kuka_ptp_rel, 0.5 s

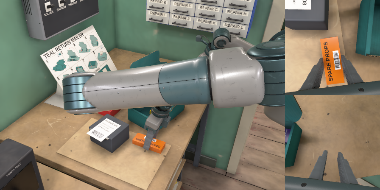R joints 28 33 -33 112 32 -93 31, 625 -238 103, 42 7 -91, 16 -99 0, 30. L joints 72 37 -114 121 47 -75 119, 476 185 24, 19 8 -98, 39 -92 0, 48. Torso joints 841. Base. Camera -111 738 794, 63 -54 -56, -65 -76 2

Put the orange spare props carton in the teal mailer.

L: PTP_REL {A1 6.20, A2 1.69, A3 2.12, A4 6.26, A5 6.41, A6 -3.95, A7 0.37}
L: GRIP(38.5)
